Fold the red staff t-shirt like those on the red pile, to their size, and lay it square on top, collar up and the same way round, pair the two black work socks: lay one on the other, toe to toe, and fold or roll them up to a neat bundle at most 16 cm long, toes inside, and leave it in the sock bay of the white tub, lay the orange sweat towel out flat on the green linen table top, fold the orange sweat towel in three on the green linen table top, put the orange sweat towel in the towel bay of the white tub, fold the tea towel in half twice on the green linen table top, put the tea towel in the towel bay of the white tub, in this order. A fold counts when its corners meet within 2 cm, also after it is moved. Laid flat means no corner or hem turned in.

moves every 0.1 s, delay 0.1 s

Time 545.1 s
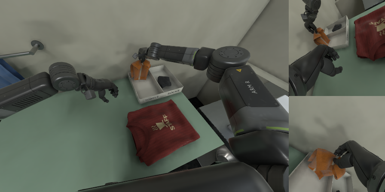C551 R492599414486593535466463586006t516541623i522561626m504563626r487555622l472555610e566550324 L453603330500600500434500425032t515477624i521430625m504430625r488430621l472428609e372565270 E491549

R501498499
hold
hold
R501496500
R500493501501500500500
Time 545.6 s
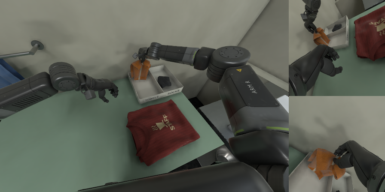C551 R492599414486593535466463586006t516541623i522561626m504563626r487555622l472555610e566550324 L453603330500600500434500425032t515477624i521430625m504430625r488430621l472428609e372565270 E491549

R499487504502500501500
R498484507502500501500
R498481509502500501500
R498481510502500501500e491492500
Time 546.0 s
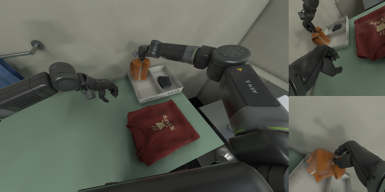C551 R491596415486592536466461586006t516541623i522561626m504563626r487555622l472555610e565549324 L453603330500600500434500425032t515477624i521430625m504430625r488430621l472428609e372565270 E491549

R498481510503500501500e490492501
R498482510504500501500
R498486508
R500490506503501501500
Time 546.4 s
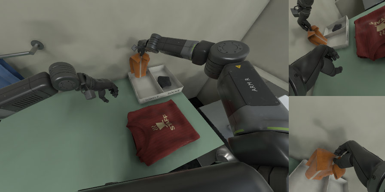C551 R490589420485591539467458584005t516542623i522561626m504563626r487555622l472555610e561546325 L453602330500600500434500425032t515477624i521430625m504430625r488430621l472428609e372565270 E491549

hold
hold
hold
hold
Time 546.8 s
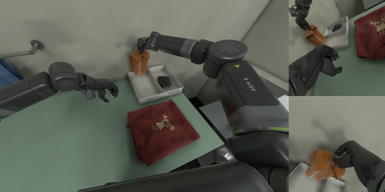C551 R490586422484590541468456584005t516542623i522561626m504563626r487555622l472555610e560546325 L453602330500600500434500425032t515477624i521430625m504430625r488430621l472428609e372565270 E491549

hold
hold
hold
hold
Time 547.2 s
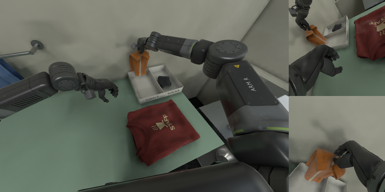C551 R490586422484590541468456584005t516542623i522561626m504563626r487555622l472555610e560546325 L453602330500600500434500425032t515477624i521430625m504430625r488430621l472428609e372565270 E491549

hold
hold
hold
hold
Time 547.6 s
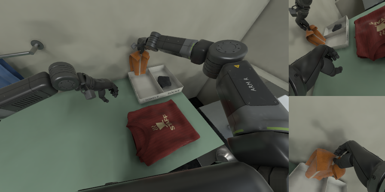C551 R490586422484590541468456584005t516542623i522561626m504563626r487555622l472555610e560546325 L453602330500600500434500425032t515477624i521430625m504430625r488430621l472428609e372565270 E491549

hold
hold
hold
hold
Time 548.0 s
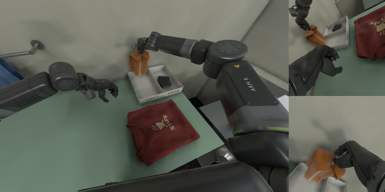C551 R490586422484590541468456584005t516542623i522561626m504563626r487555622l472555610e560546325 L453602330500600500434500425032t515477624i521430625m504430625r488430621l472428609e372565270 E491549

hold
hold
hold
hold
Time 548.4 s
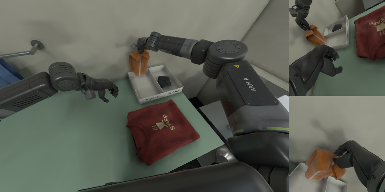C551 R490586422484590541468456584005t516542623i522561626m504563626r487555622l472555610e560546325 L453602330500600500434500425032t515477624i521430625m504430625r488430621l472428609e372565270 E491549

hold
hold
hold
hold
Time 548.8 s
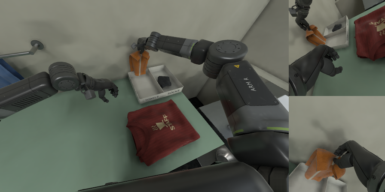C551 R490586422484590541468456584005t516542623i522561626m504563626r487555622l472555610e560546325 L453602330500600500434500425032t515477624i521430625m504430625r488430621l472428609e372565270 E491549

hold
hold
R501502499
R501506499
